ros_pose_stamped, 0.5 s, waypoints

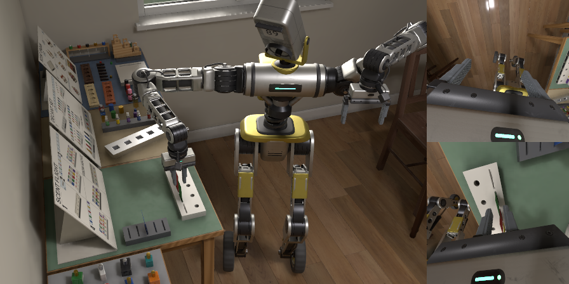R 335 -377 913, 0 0 -100, 33 -94 0, 24. L 337 222 1190, 0 0 -100, 0 -100 0, 110. Base. Camera 1580 -228 2015, -80 -2 -60, -3 100 0
right_pose: {position: {x: 0.3346, y: -0.3774, z: 0.9127}, orientation: {x: -0.986, y: -0.168, z: -0.002, w: 0.000}}
right_gripper: {position: 0.0240}
left_pose: {position: {x: 0.3373, y: 0.2221, z: 1.1903}, orientation: {x: 1.000, y: 0.001, z: 0.000, w: 0.000}}
left_gripper: {position: 0.1100}
base: {forward: 0.0000, left: 0.0000, turn_left: 0.000}

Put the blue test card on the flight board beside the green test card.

right_pose: {position: {x: 0.4150, y: -0.4315, z: 0.9377}, orientation: {x: -0.986, y: -0.168, z: -0.001, w: 0.000}}
